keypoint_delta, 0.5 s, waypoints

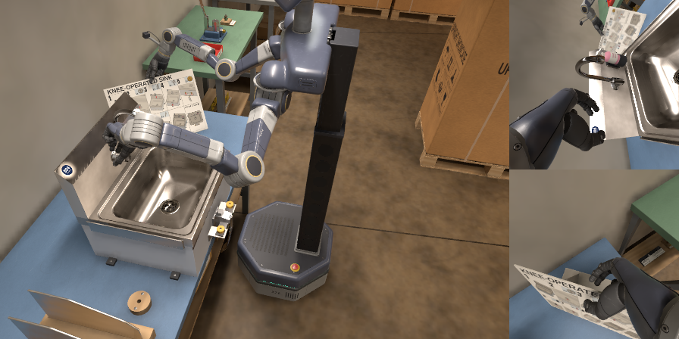R -472 930 1567, -30 71 -63, -42 50 76, 35, tips 15 22 124, 24 71 125, 7 72 125, -10 40 65, -21 39 59. L -376 713 799, -57 82 -7, 26 10 -96, 37, tips 15 -21 124, 24 -73 125, 6 -73 125, -10 -41 66, -22 -39 60. Base. Camera 1927, 1 69 72, 100 -2 0

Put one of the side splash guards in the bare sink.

R500503499495507510507493488t500507500i500493500m500491500r500500501l500500500 L500500500498500504500501495t500501500i501500500m500500500r500500500l500500500 B500500500
